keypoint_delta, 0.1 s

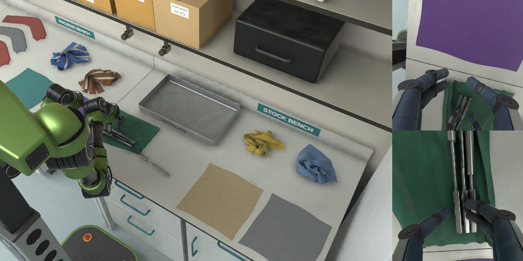R -400 1406 1172, 0 100 0, -54 0 -84, 25, tips 0 -21 145, 12 21 146, -12 21 146. L -556 1354 1197, 0 100 0, 39 0 92, 30, tips 0 24 146, 12 -23 147, -12 -23 147. Base. Camera 1437, -1 77 64, 100 1 0

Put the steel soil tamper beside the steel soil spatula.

R501492500503499503498499495t500499500i500501500m500499500 L500500500502500504498500496t500501500i500500500m500500500 B500500500
